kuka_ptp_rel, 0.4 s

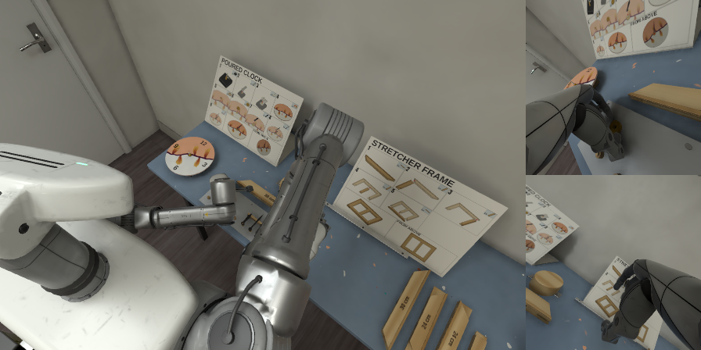R joints 101 17 -146 144 -159 114 -2, 457 -231 192, 52 -9 -85, 84 -11 53, 41, tips 12 11 130, 16 90 132, 6 47 80, -11 44 72. L joints 19 17 -54 103 -12 -109 101, 518 136 10, 0 0 -100, -66 -75 0, 17, tips 16 -28 122, 18 -75 123, 7 -47 80, -11 -44 71. Torso joints 872. Base. Camera 65 -276 1004, 50 27 -82, 47 -88 -1

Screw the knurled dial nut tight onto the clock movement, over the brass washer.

R: GRIP(41.2)
L: PTP_REL {A1 -0.01, A2 -0.09, A3 -0.05, A4 -0.18, A5 -0.05, A6 0.10, A7 0.05}
L: GRIP(4.6)
L: SET_thumb({thumb_x 0.6, thumb_y -3.9, thumb_z 0.0})
L: SET_index({index_x -0.3, index_y 4.0, index_z -0.8})
